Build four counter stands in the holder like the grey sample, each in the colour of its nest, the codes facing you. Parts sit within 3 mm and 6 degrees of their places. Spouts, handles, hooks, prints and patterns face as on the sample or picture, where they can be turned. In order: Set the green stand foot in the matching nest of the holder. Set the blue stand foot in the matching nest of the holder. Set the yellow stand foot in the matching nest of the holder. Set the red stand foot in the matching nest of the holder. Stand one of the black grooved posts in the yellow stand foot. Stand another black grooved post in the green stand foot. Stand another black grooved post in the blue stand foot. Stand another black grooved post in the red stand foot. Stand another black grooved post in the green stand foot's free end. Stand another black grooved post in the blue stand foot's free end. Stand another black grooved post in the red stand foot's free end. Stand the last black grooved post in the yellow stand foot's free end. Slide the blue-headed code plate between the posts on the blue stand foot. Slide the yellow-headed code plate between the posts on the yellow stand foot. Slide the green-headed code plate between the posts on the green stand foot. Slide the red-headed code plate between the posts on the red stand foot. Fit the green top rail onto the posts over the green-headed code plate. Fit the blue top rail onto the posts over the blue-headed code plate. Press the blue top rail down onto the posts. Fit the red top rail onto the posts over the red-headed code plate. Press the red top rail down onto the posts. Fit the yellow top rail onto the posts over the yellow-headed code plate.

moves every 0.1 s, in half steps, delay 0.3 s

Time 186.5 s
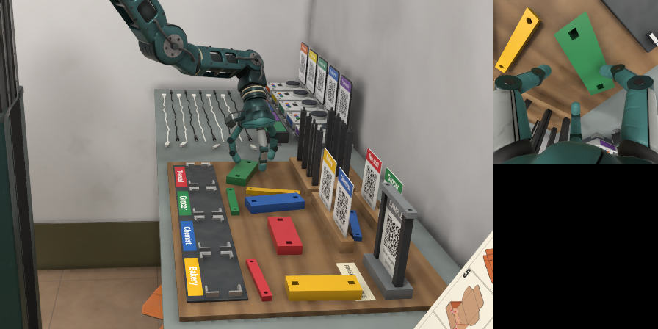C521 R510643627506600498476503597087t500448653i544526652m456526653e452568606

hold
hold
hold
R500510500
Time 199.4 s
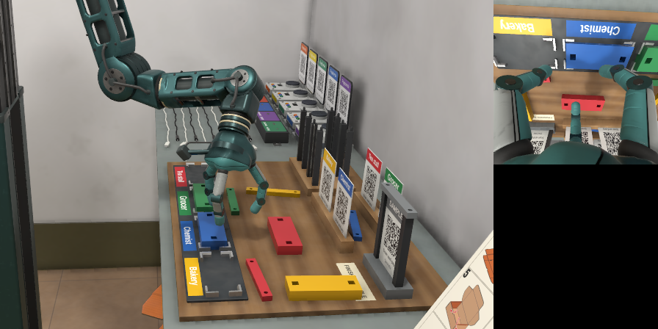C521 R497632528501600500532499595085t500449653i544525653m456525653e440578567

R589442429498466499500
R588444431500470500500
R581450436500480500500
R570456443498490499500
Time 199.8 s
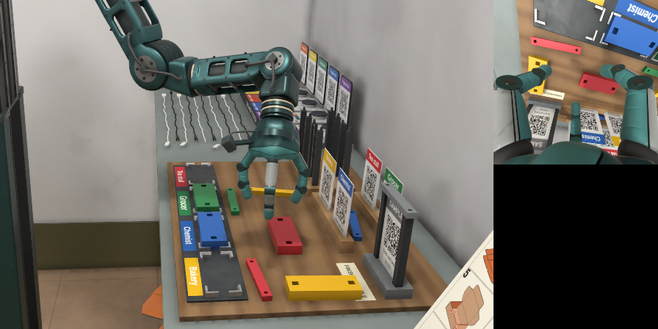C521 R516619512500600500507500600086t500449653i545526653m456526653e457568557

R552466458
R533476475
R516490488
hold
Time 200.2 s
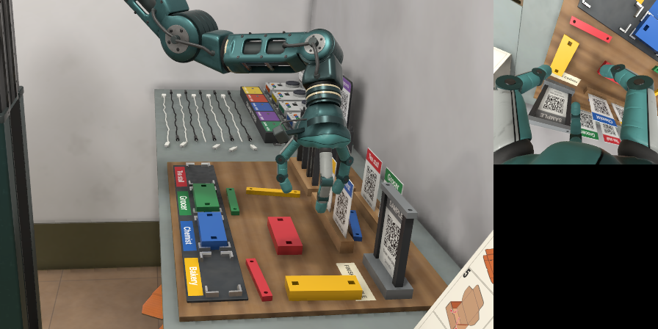C521 R533608498499600500491499600086t500449653i545526653m456526653e473550546

R500500500
hold
hold
R499508502e499508502
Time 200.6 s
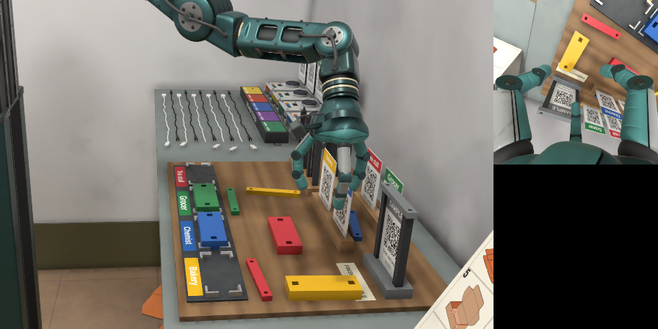C521 R538605494500600500491500600086t500449653i545526653m456526653e478541543

R499518502e500520500
R500530500e500532500
R500540500e500540500
R500550500e501540498
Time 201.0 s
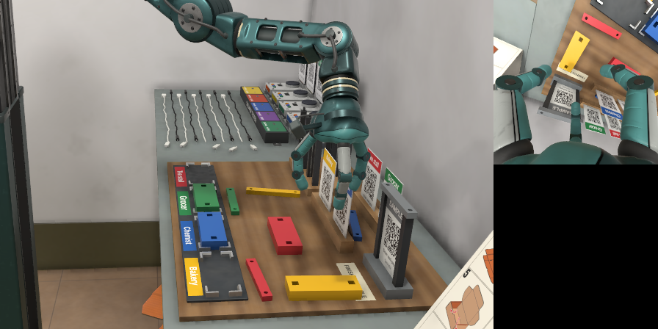C521 R538606494500600500491500600086t500449653i545526653m456526653e478542543

R500550500e503538499
R500544500e500538500
R500540500e500538500
R500536500e500538500
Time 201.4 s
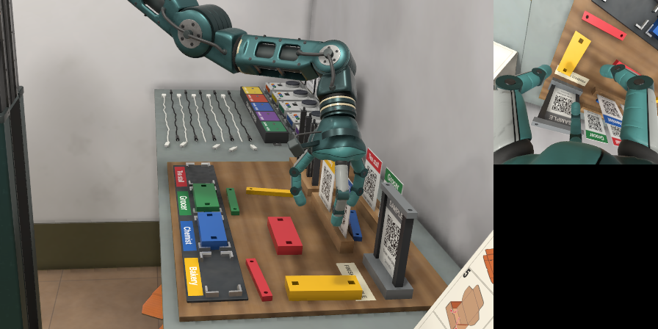C521 R538614495500600500491500600086t500449653i545526653m456526653e478550543

R502536501e500538500
R502536501e500540500
R500538500e500542500
R500542500e500542500
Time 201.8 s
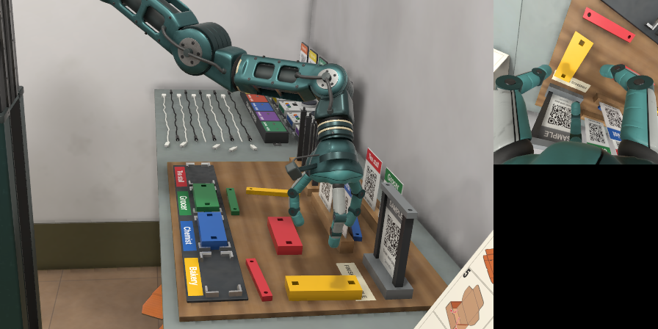C521 R538624495500600500491500600086t500449653i545526653m456526653e478558543

R500542500e500542500
R500540500e500542500
R500540500e500542500
R500542500e500542500
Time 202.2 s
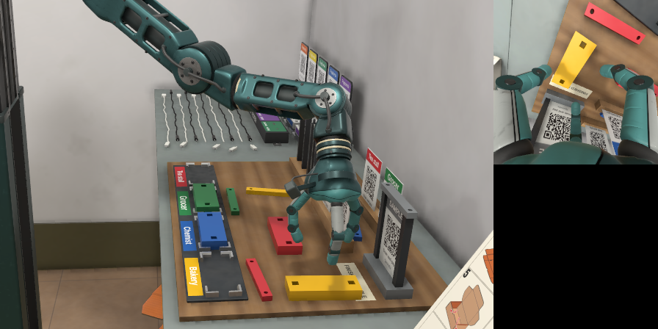C521 R538633495500600500491500600086t500449653i545526653m456526653e478567543

R500536500e500544500
R500524500e497542501
R500512500e499524502
Re500506500
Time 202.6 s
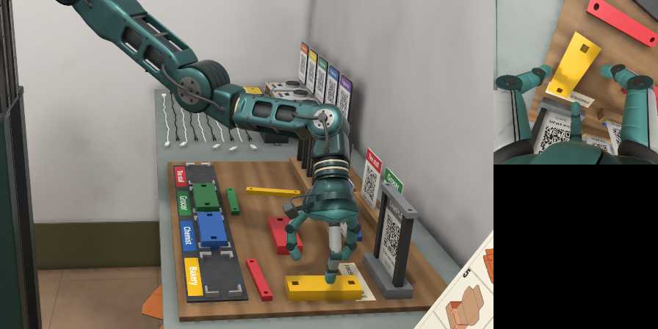C521 R538642495500600500491500600086t500449653i545526653m456526653e478576543

hold
hold
hold
R499512502
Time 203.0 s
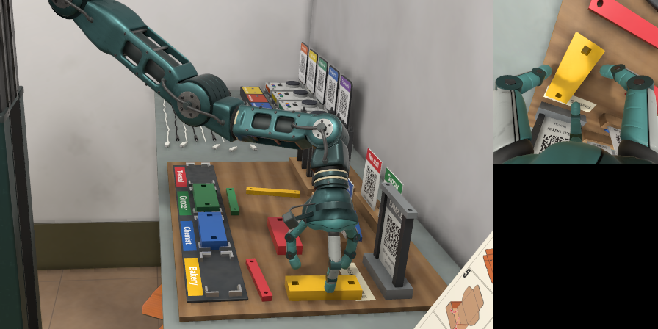C521 R538645494500600500491500600086t500449653i545526653m456526653e478582543

R497524501
R498526499
R500520500t500503500i498499500m502499500
R500514500t500508500i493496500m507496500
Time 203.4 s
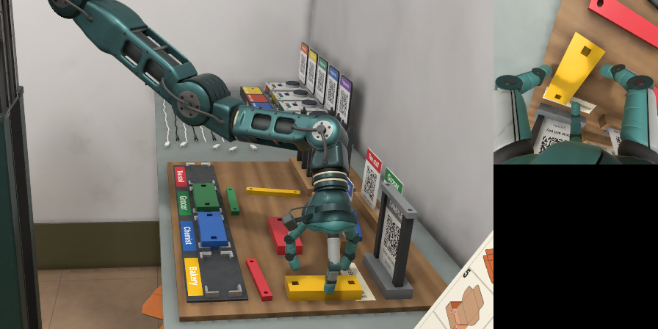C521 R538647495500600500491500600086t500449653i545526653m456526653e478582543

R500510500t500512500i490494500m510494500
Rt500512500i490494500m510494500
Rt500501500i490494500m510494500
Rt500504499i495497499m505497499
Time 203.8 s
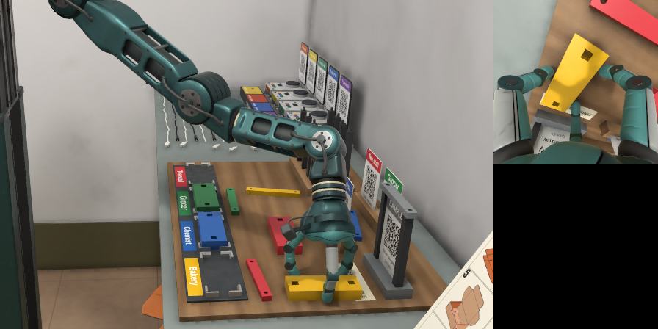C521 R538651494500600500491500600078t500454653i541524653m459524653e479581543

Rt500510497i489494497m511494497
Rt500517495i488493495m515491494
Ri488493496m515491495
Rt500518496i487492496m515490495
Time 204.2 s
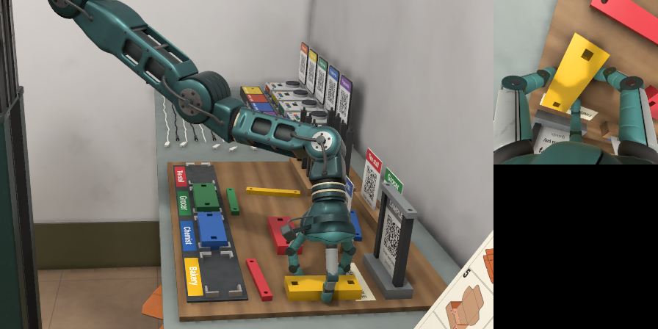C521 R538651494500600500491500600066t500457653i534520652m465520653e479581543

Ri488492497m515490496
Ri488492497m514490496
Ri488492497m514490496
Rt500517496i488491496m514489495
R500492500i489491496m514489495e500490500
R500478500i489491496m514489495e500476500
R500464500i489491496m513488495e500464500
R500454500i489491496m513488495e497462501
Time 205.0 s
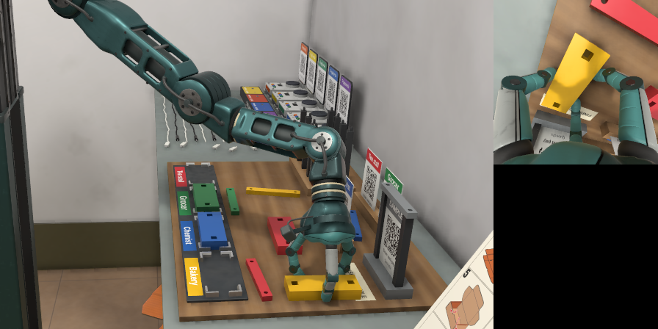C521 R538651494500600500491500600063t500457652i533519652m466520652e479581543

R499446502i489490496m513488495e497466501
R499452502i489490496m513487496e497464501
R500460500i490490496m512487496e500460500
R500462500i490490496m512487495e500460500
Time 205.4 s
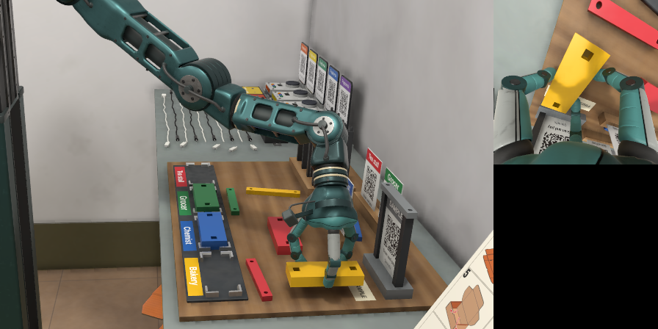C521 R538642494500600500491500600063t500457652i532519652m466520652e479574543

R500460500i490490496m512486495e500460500
R500460500i490490496m512486495e500460500
R500462500i490490497m512486496e500460500
R500462500i491489497m512486496e500460500
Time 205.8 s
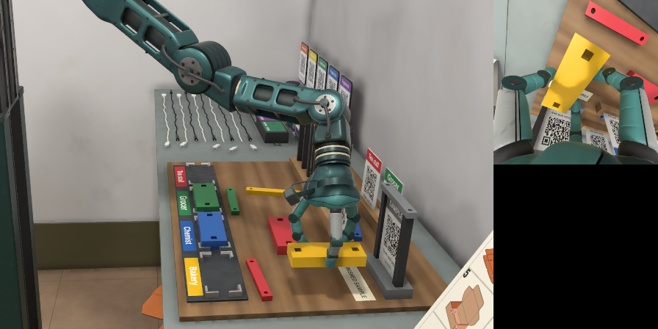C521 R538633494500600500491500600063t500457652i532519652m466520652e478566543

R500460500i491489497m511486496e500462500
R500466500i491489497m511486496e500462500
R499480502i491489497m511486496e501460498
Ri491489497m511485496
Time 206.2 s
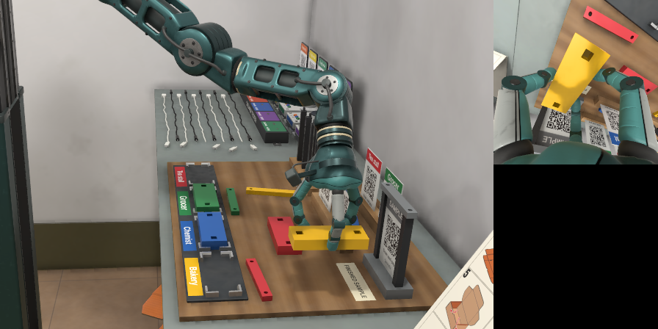C521 R538624494500600500491500600063t500457652i533519652m466520652e479557543

R500498500i492489497m511485496
Ri492489497m511485496
Ri492489497m511485496
Ri492489497m511485496
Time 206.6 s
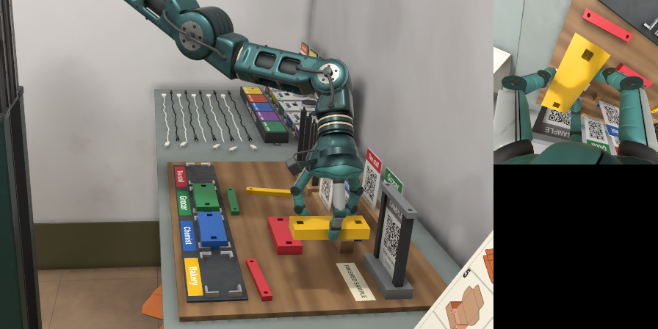C521 R537621495500600500491500600063t500457652i533519652m466520652e479550543

R492502502500502500500i493489497m510485496
R472514505500508500500i493489497m510485496
R451526509500522500500i493489497m510485496
R438532511500544500500i493489497m510485496
R437530510500560500500i493489497m510485496
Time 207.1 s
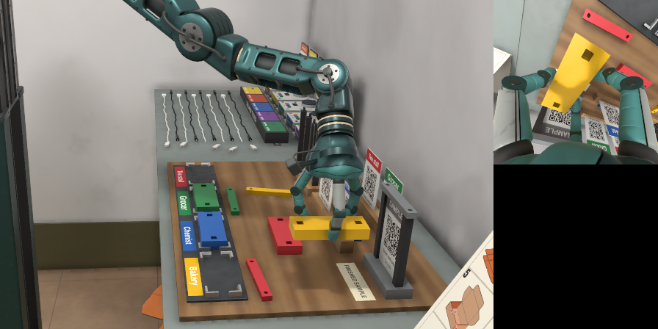C521 R537621495500600500492500600063t500457652i533519652m466520652e478551543

R443528507500566500500i493488497m510485496
R450526506500566500500i493488497m510485496
R452524507500566500500i494488497m510485496
R452522507501568503500i494488497m510485496
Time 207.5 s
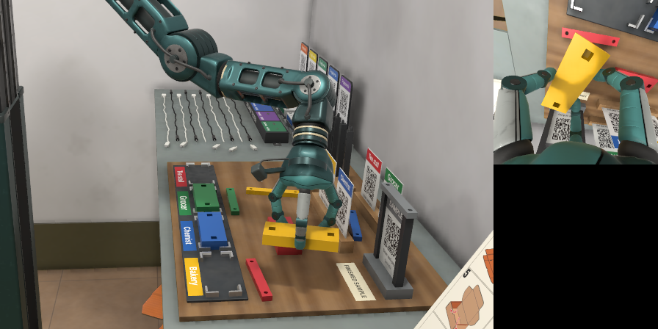C521 R525627497500600500521500598063t500457652i533519652m466520652e471562546

R454522508501568503500i494488497m510485496
R454522508500566500500i494488497m510486496
R450524506500566500500i494487497m510486496
R448526507500564500500i494487497m510486496
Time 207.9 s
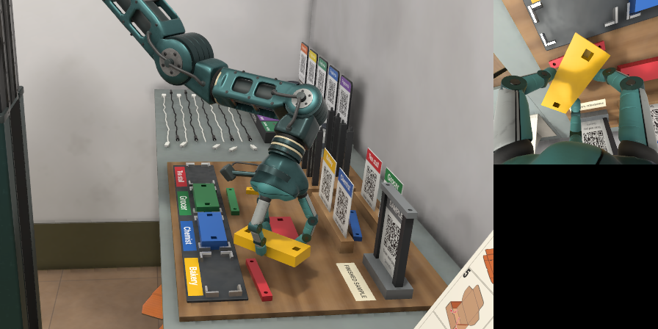C521 R514633498500600500567500575063t500457652i533519652m466520652e470562544

R442530508500556500500i494487497m510486496
R444534509502542501500i494487497m510486496
R458530506502522501500i494487497m510486496
R475522504500508500500i494487497m510486496
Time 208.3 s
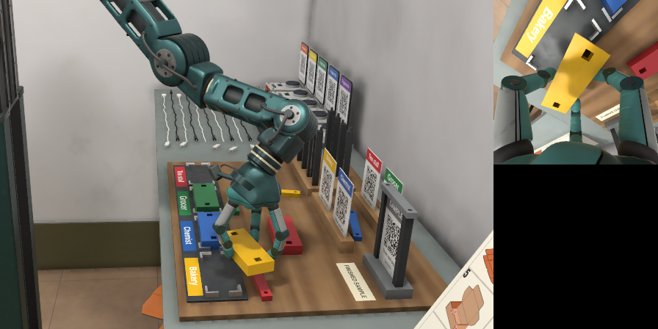C521 R504638500500600500594500533064t500457652i533519652m466520652e467563541

Ri494487497m510486496
Ri494487497m511486496
Ri494487497m511486496
Ri494487497m511486496
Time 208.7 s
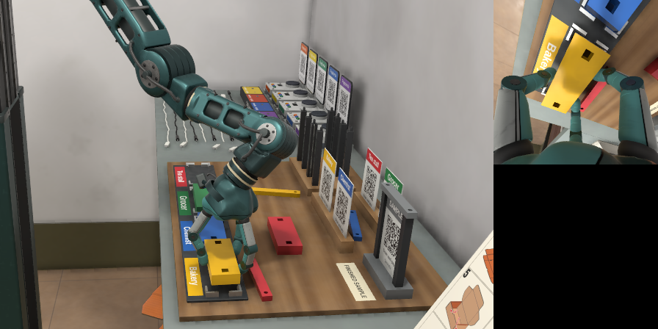C521 R494645501500600500599500513064t500457652i533519652m466520652e461569542

R500502500i494487497m511486496
R500506500501500503500i494487497m511486496
R500510500501502503500i495487497m511486496
R500512500i495487497m511486496
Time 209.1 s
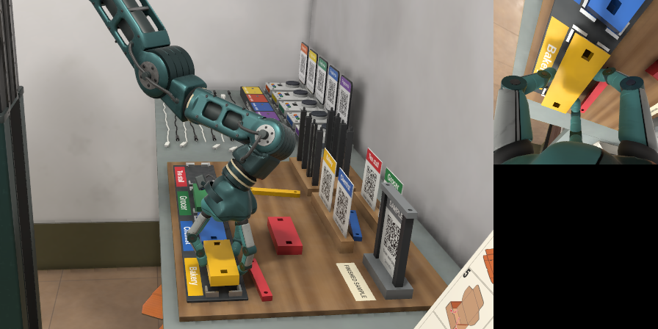C521 R494645501500600500599500513063t500457652i533519652m466520652e461569542

R500514500i495487497m511486496
R500512500i495487497m511486496
R500506500i495488498m511486496
R500504500i495488498m511486496
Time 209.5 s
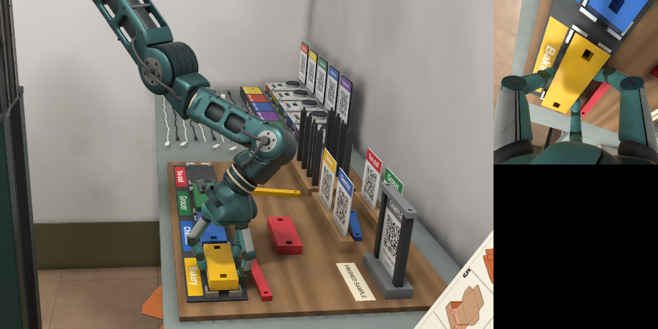C521 R494648501499600500599501513064t500457652i533519652m466520652e463567540

Ri495487498m511486496
Ri494487497m511486496
R500500500i494487497m511486496
Ri495487497m511486496
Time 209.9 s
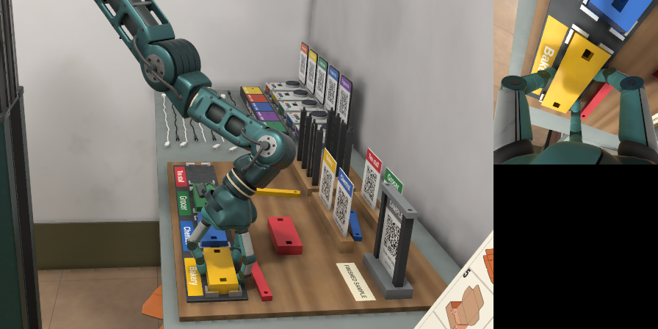C521 R494650501499600500599501513064t500457652i533519652m466520652e464565539

Ri495487497m511486496
R500500500t500511498i496494499m507492498
Rt500502500i499499500m501498500
R500502500t500499500i501500500m499500500
Rt500499500i501501500m499501500
Rt500499500i502501500m498501500
Rt500498500i502501500m498501500
R500494500t500495500i507504500m494503500
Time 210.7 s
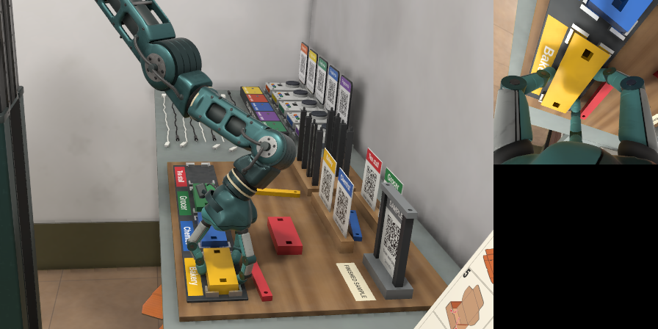C521 R494650501499600500599501513066t500456653i534519652m465520652e464564539

R500476500i508504500m494504500
R505462507500496500500
R515462522500484500500t500497499i505503500m495503500
R526472536500470500500t500498500
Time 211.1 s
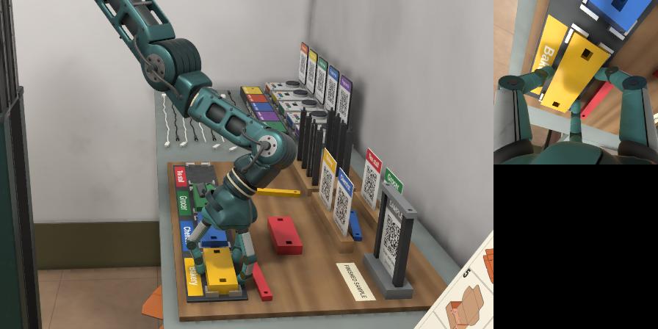C521 R494649501499600500599501513075t500452653i538522652m461522652e464565539

R531484539500452500500t500499500
R532494537500440500500
R526498531500436500500
R521498528500434500500
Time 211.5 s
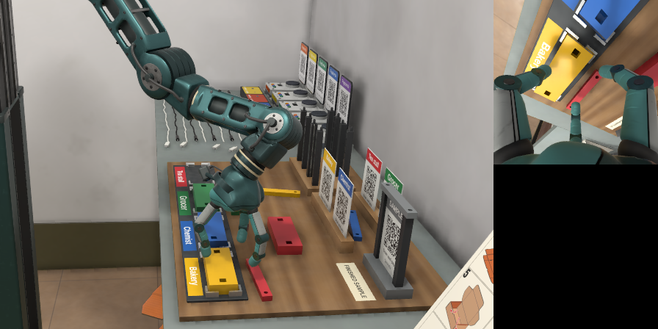C521 R498641506499600500596501529086t500448652i544525652m456525652e461570545

R521496528501434498500
R521498528501436498500
R522500526500436500500
R522500526500434500500
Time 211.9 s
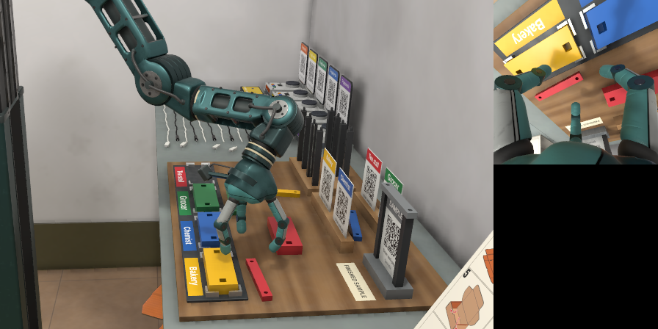C521 R504641513499600500571501571086t500448652i544525652m455526652e459576554

R522500526500434500500
R521500528501436498500
R521498528501436498500
R522498526500436500500
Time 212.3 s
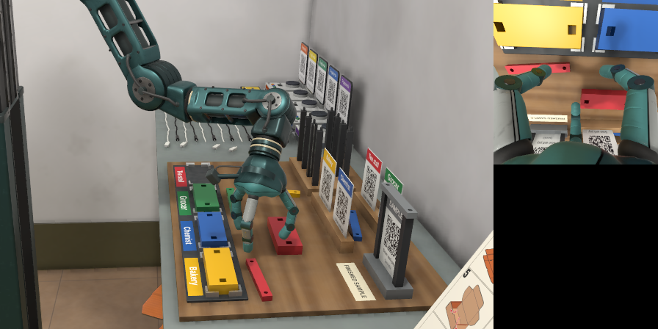C521 R509641519499600500528500596086t500448652i544525652m455526652e454581560

R523500529500436500500
R527502534501436498500
R534502545501438498500
R541502553500448500500
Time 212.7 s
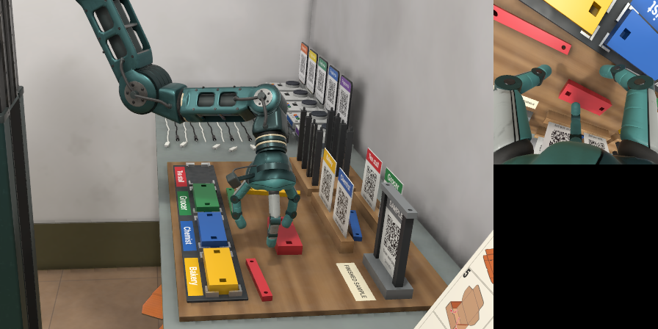C521 R514640525499600500480500598086t500448652i544525652m455526652e449584564

R545508558500470500500
R542514552
R528522532
R513522514
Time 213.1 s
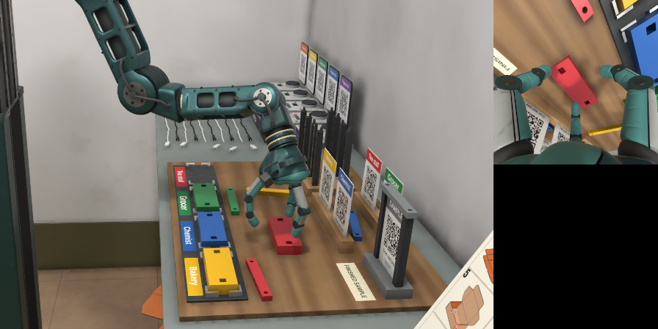C521 R521641535500600500442500581086t500448652i544525652m455526652e447585567

R502512504
hold
hold
hold
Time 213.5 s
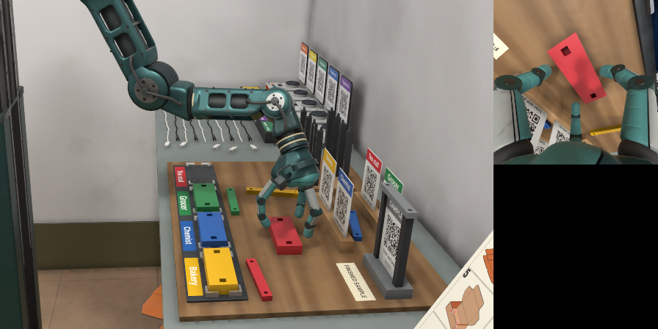C521 R527645541500600500440500580086t500448652i544525652m455526652e452583569

R502510501
R500522500
R500524500501500498500
R500520500t500503500i497498500m503499500
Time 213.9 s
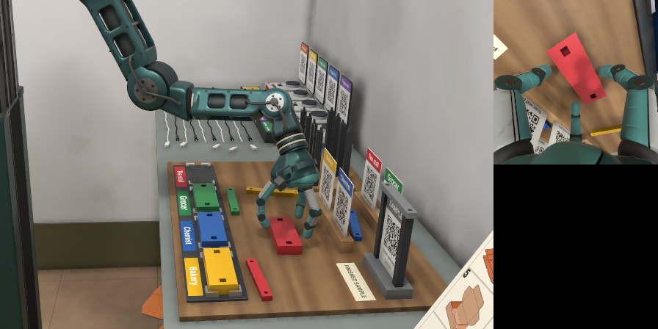C521 R527645541500600500440500580086t500448652i544525652m455526652e452583569

R498514499t500508500i493496500m507496500
R500508500t500512500i489494500m510494500
Rt500512500i490494500m510494500
Rt500511500i501500500m510494500
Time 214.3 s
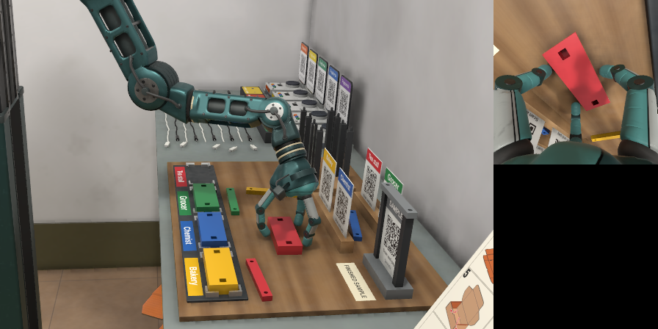C521 R527650542501600500440500580084t500450652i543525652m456525652e452583569

Rt500502499i496498499m503498499
Rt500507498i489494498m508495498
Rt500511496i481489495m512493495
R499498502i481489495m512493496
